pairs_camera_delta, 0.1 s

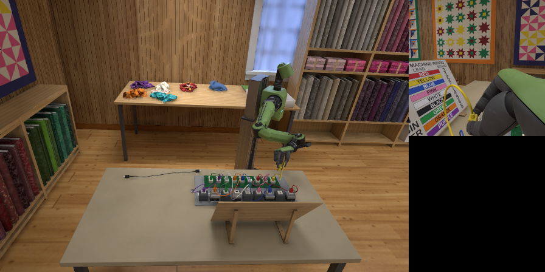R 411 166 1339, -29 92 -27, -87 -37 -31, 2, tips 16 34 124, 16 58 126, 6 45 63, -10 43 55. Base. Camera 1801, 6 -88 -47

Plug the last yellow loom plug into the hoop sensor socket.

position x=-8 y=+18 z=-6 rotation rx=+0.9 ry=+10.8 rz=-8.2 grip=-2 thumb thumb_x=+2 thumb_y=+14 thumb_z=-5 index index_x=+2 index_y=-13 index_z=-5 middle middle_x=+0 middle_y=-1 middle_z=+1 ring ring_x=+0 ring_y=+0 ring_z=+0 | base forward=+0 left=+0 turn_left=+0.0
